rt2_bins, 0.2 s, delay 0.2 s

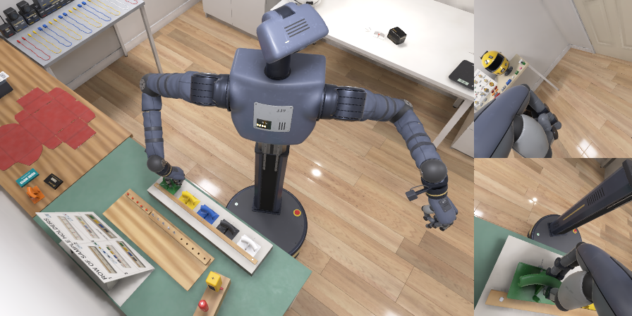R 151 -431 86, 26 -22 -94, -67 66 -34, 1, tips 14 36 124, 24 51 125, 6 53 125, -10 43 56, -22 41 51. L 302 565 343, 0 0 -100, -75 -67 0, 0, tips 21 -44 80, 18 -47 124, 6 -44 74, -10 -40 66, -22 -38 60. Base. Camera 836 36 1444, -53 -12 -84, -17 98 -3

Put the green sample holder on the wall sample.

0 129 127 125 128 128 128 254 128 128 128 128 128 128 128 128 128 128 128 128 128 128 128 128 128 128 128 128 128 255 128 128 128 128 128 128 128 128 128 128 128 128 128 128 128 128 128 128
